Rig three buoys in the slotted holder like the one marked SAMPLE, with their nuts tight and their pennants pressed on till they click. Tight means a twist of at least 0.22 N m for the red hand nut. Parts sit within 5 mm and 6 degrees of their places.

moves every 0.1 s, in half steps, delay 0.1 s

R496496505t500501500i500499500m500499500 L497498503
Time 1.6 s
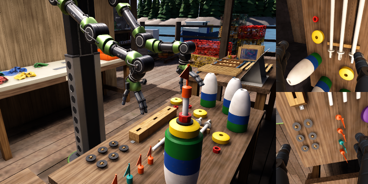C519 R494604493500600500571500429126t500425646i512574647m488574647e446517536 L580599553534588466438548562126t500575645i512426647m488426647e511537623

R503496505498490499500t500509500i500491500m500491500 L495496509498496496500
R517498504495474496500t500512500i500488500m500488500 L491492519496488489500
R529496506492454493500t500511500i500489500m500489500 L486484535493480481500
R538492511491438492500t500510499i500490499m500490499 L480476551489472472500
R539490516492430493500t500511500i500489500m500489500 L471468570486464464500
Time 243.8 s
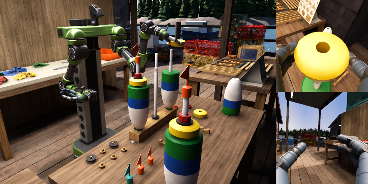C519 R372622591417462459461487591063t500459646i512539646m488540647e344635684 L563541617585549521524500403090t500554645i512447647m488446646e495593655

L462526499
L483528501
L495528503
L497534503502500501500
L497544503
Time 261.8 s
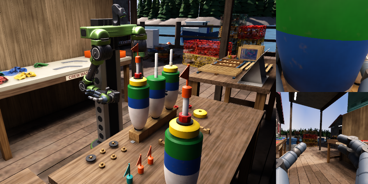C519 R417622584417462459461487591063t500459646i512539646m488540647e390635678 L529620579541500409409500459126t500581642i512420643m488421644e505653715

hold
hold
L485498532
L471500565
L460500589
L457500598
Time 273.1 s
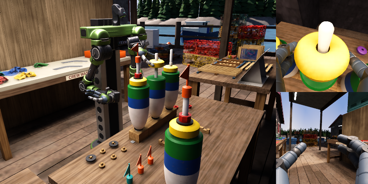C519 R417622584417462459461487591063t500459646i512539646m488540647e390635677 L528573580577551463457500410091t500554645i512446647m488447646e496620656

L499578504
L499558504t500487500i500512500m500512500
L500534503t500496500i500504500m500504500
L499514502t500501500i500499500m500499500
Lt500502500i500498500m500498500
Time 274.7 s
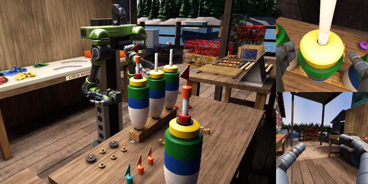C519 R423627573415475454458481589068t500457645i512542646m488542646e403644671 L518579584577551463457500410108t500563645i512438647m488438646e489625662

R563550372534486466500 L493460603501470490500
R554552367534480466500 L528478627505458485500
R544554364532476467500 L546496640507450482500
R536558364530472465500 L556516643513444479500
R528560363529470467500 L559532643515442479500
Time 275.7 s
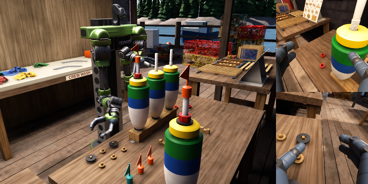C519 R442655511441541431420477555068t500457646i512542646m488542646e435653636 L532583642592526528524517405108t500563645i512438647m488438646e489642686

R511536423513480479500 L546566643519450472500
R507522456509486487500 L547568641519452472500
R503510481 L549566643521452473500
L547566644521454473500
L547564644521456473500
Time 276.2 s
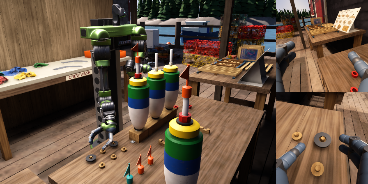C519 R444662497455553428411483543068t500457646i512542646m488542646e437652627 L542597674578501562561521423108t500563645i512438647m488438646e501653718

L546562646519458474500
L543558649520460477500
L539554650517462480500
L535550655516464482500
L531544657516466485500
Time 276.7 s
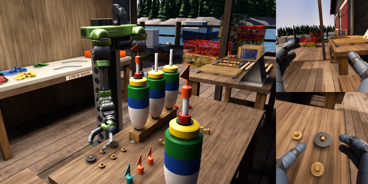C519 R444662498455553428411483543068t500457646i512542646m488542646e437652627 L551610707553478582585517450108t500563645i512438647m488438646e500650754

L526540657515468486500
L520536652513472491500
L513534644511476494500
L506530627508478497500
L501528609505482497500
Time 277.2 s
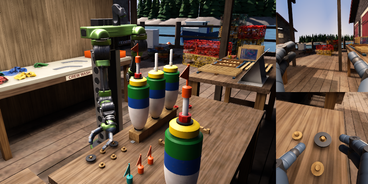C519 R444662498455553428411483543068t500457646i512542646m488542646e437652627 L556618741530464588595513472108t500563645i512438647m488438646e474639770

L499522584504486498500
L497516561503490500500
L497510537
hold
hold
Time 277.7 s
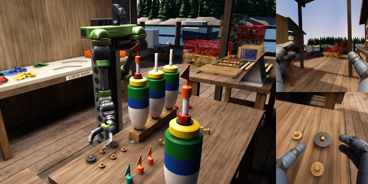C519 R444662498455553428411483543068t500457646i512542646m488542646e437652627 L555621756522462590598512482108t500563645i512438647m488438646e459635763

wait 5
L500500500
hold
hold
hold
R488516487
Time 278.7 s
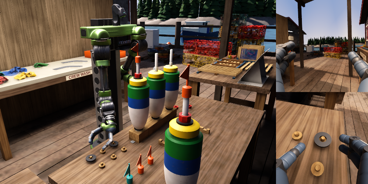C519 R444662498455553428411483543068t500457646i512542646m488542646e437652627 L555622756522462590597512481108t500563645i512438647m488438646e459635763

R477534472
R470548458
R468550454
R473544461
R478532470t500504500i500496500m500496500
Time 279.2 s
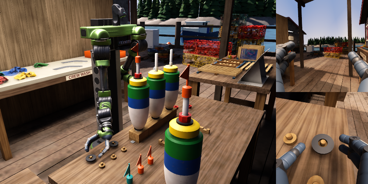C519 R438671489455553428411483543068t500457646i512542646m488542646e436651621 L555622756522462590597512481108t500563645i512438647m488438646e459635763

R489518482t500512500i500488500m500488500
Rt500512500m500488500
Rt500512500i500488500m500488500
Rt500501500i500501500m500499500
Rt500503499i500500499m500497499
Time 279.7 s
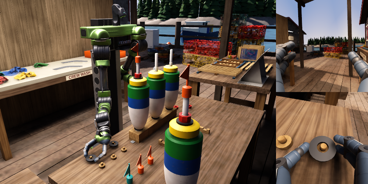C519 R437674487455553428411483543048t500467646i512530646m488534647e436651620 L555622756522462590597512481108t500563645i512438647m488438646e459635763

Rt500506498i500498499m500494498
Rt500509497i500495499m500492498
Rt500508498
Rt500509499i500495500m500489499
Rt500508499
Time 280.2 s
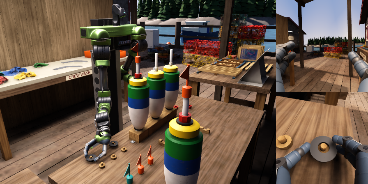C519 R437674487455553428411483543044t500469645i512527645m488534646e436651620 L555622756522462590597512481108t500563645i512438647m488438646e459635763

R500496503m500488499
Rt500508499i500498500m500486498
hold
hold
hold
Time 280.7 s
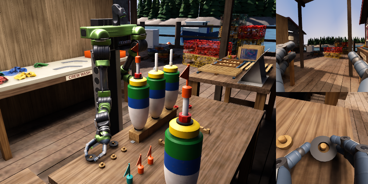C519 R437673487455553428411483543043t500470645i512524645m488534647e436651620 L555622756522462590597512481108t500563645i512438647m488438646e459635763

R499466502
R502432501
R504400501498500506500
R509388502498500511500
R516372503496502517500
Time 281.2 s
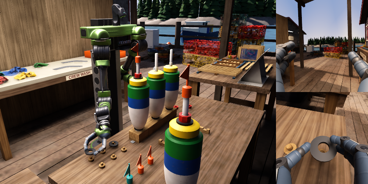C519 R438659487454551428412481543042t500470645i512524645m488534647e437650617 L555622756522462590598512481108t500563645i512438647m488438646e459635763

R521358503494504522500
R523352504495504524500
R522358506496504523500
R516382506496504517500
R513408506495504515500
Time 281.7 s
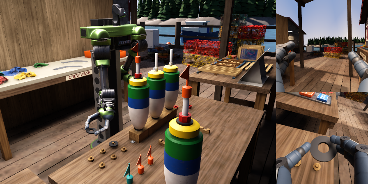C519 R442628488444540427417468546042t500470645i512524645m488534647e442646607 L555622756522462590597512481108t500563645i512438647m488438646e459635763

R507444504
R503472503499502504500
hold
hold
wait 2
B497505500
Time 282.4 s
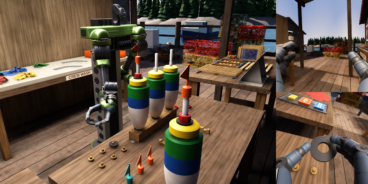C519 R443621488442537428419466548042t500470645i512524645m488534647e443645604 L555622756522462590597512481108t500563645i512438647m488438646e459635763

B492514500
L500502506 B486524500
B480533500
B475541500
B472547501
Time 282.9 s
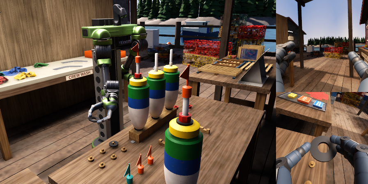C519 R445621501442537428419466548042t500470645i512524645m488534647e446645620 L557622769522462590598512481108t500563645i512438647m488438646e461635779

B470552501
B468555500
B466556500
B466556500
B468554500
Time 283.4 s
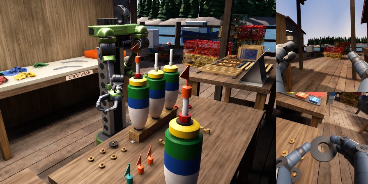C519 R450621535442537427419466547042t500470645i512524645m488534647e451645654 L562622803522462590598512482108t500563645i512438647m488438646e466635814

B471550500
B474544501
B477538501
B482530500
B488521500
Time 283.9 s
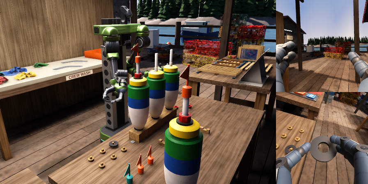C519 R454620564442537427419466547042t500470645i512524645m488534647e454645681 L566622832522462590598512482108t500563645i512438647m488438646e469635840

B494511500
R500506494
hold
hold
hold
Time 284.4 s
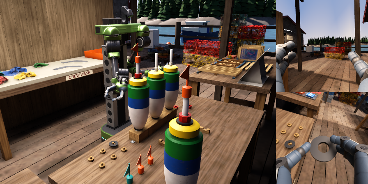C519 R455621568442537427419466547042t500470645i512524645m488534647e455645684 L566622836522462590598512482108t500563645i512438647m488438646e470635843

hold
R519470503500498497500
R537444500501494493500
R557412502501492490500
R567394505502490489500
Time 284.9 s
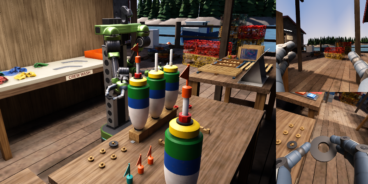C519 R459615568445539426417468545042t500470645i512524645m488534647e458642679 L566622836522462590598512482108t500563645i512438647m488438646e470635843

R577380509500488487500
R582374510500488487500
R580374511502486486500
R580372511502486486500
R579372513502486486500
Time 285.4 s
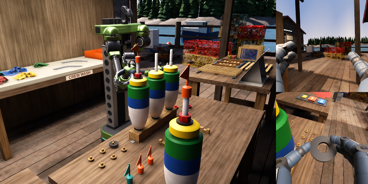C519 R477588569456545422410476537042t500470645i512524645m488534647e469628663 L566622836522462590598512482108t500563645i512438647m488438646e470635843

R579374513500486487500
R579374516500486487500
R581374517500486487500
R585376518500486487500
R592382519502484489500
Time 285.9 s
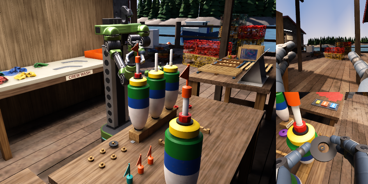C519 R496560572469549418405485527042t500470645i512524645m488534647e483607650 L566622836522462590598512482108t500563645i512438647m488438646e470635843

R604398524502484491500
R614418527503486497500
R617450533503488503500
R612480536505488507500
R592508534506490508500
